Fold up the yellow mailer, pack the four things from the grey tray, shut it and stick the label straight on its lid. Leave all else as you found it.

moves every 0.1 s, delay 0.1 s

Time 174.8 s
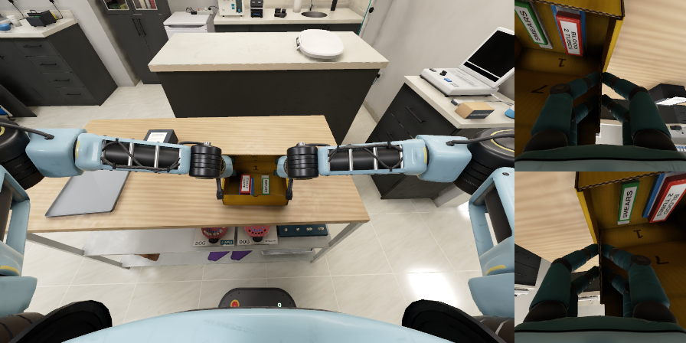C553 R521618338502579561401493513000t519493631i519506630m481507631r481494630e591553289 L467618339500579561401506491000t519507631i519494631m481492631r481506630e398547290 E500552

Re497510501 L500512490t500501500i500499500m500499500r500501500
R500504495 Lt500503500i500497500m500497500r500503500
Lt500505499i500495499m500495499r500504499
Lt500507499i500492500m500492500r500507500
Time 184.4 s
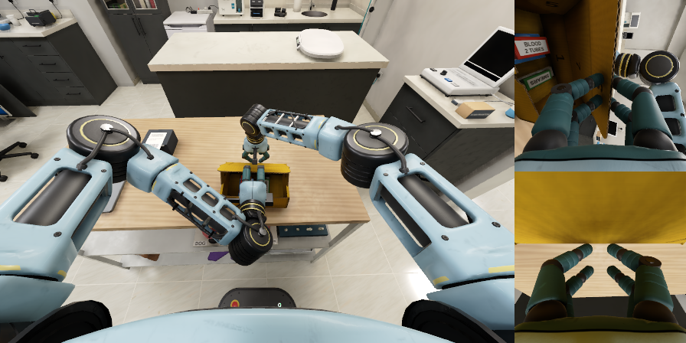C553 R495630366500597526400500503019t519482631i519517631m481518631r481482631e546557299 L494601324503525597501403525000t518511631i519498628m481497629r481511630e428557300 E500552

Le473565474
Ri500502501 Lm500527481e478564469
Le483562463
Ri500503501 Le487560458
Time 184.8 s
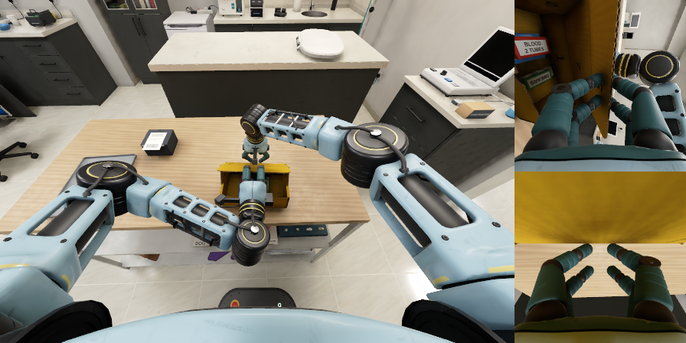C553 R495629367500597526400500503019t519482631i519517631m481518631r481482631e546557299 L494601324503525597501403525000t518511631i519498628m481497629r481511630e420578293 E500552

Le492558453
Le498555449
Le503552445
Le508548441
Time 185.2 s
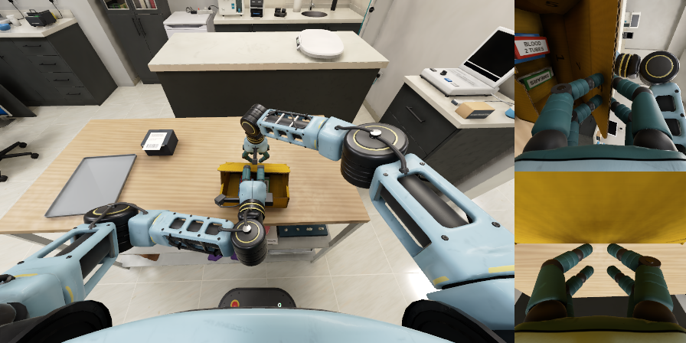C553 R495629367500597526400500503019t519482631i519517631m481518631r481482631e546557299 L494601324503525597501403525000t518511631i519498628m481497629r481511630e417597279 E500552

Li500521487r500469478e514544437
Ri500503501 L498502500506499500500e511533444
L498505499514499500500
Ri500503501 L498508498521499499500
